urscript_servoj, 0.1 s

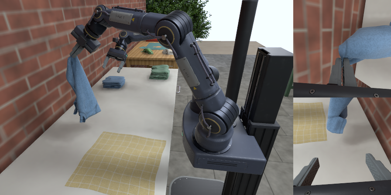R joints 29 38 30 65 8 68 -95, 612 -230 1097, 26 68 -69, 96 -19 18, 90. L joints -32 36 -4 58 -41 54 -56, 671 47 1254, 74 -1 -67, -67 2 -74, 3. Torso joints 530. Base. Camera 210 813 1457, 16 -87 -46, -99 -17 -3
servoj([0.5033, 0.6616, 0.5238, 1.1298, 0.1375, 1.1828, -1.6550]) # right
rq_move(47) # right
servoj([-0.5530, 0.6319, -0.0640, 1.0056, -0.7077, 0.9478, -0.9787]) # left
rq_move(249) # left
set_torso([0.530])
set_base([0.000, 0.000, 0.0000])

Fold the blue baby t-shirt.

servoj([0.5096, 0.6630, 0.5287, 1.1307, 0.1435, 1.1845, -1.6642]) # right
servoj([-0.5612, 0.6312, -0.0685, 0.9992, -0.7109, 0.9585, -0.9645]) # left
rq_move(254) # left
